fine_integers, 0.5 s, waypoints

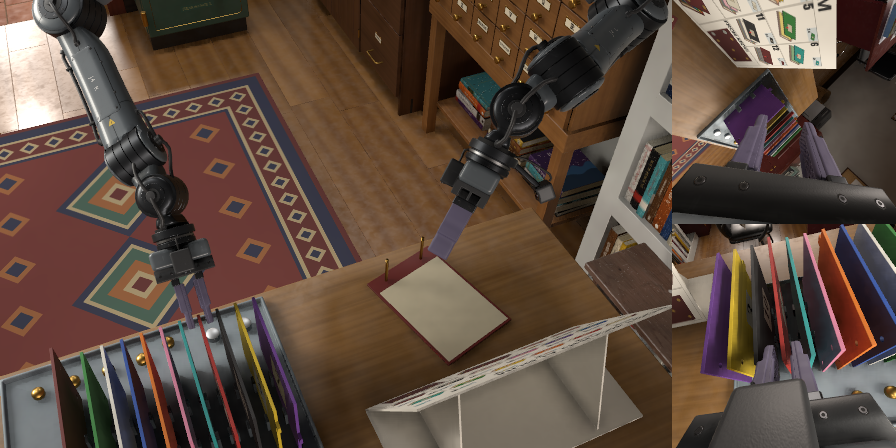R 607 -278 149, 72 26 -64, 34 -94 0, 19. L 635 95 342, 52 -48 -70, 70 -22 67, 40. Base. Camera 1271 -58 1081, -68 1 -73, 3 100 -2
60707,-27787,14867,-26821,-4719,-12489,1903,63542,9498,34249,19881,12789,2435,4042,0,0,0

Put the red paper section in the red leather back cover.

62760,-27024,13053,-26838,-4715,-12478,1903,63547,9511,34263,19881,12785,2430,4042,1,12,-1
